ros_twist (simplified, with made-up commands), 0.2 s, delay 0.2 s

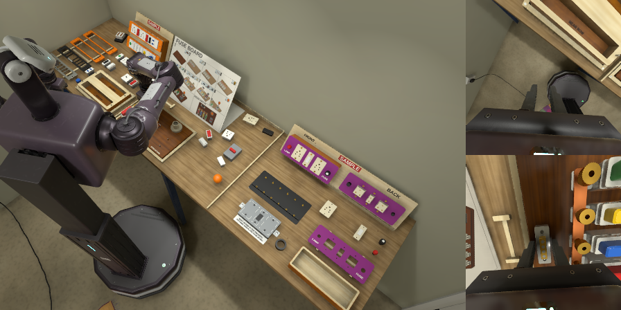R 542 -42 34, 0 0 -100, -86 50 0, 32. L 420 344 131, 0 0 -100, 0 -100 0, 24. Base. Camera -430 -647 1270, 52 10 -85, 20 -98 0

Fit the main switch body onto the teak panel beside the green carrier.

right_twist: {linear: {x: -0.051, y: -0.120, z: 0.161}, angular: {x: -0.01, y: -0.01, z: -0.42}}
right_gripper: {position: 0.032}
left_twist: {linear: {x: 0.031, y: 0.072, z: -0.014}, angular: {x: 0.01, y: 0.01, z: 1.63}}
left_gripper: {position: 0.051}
cmd_vel: {linear: {x: 0.000, y: 0.000}, angular: {z: 0.00}}
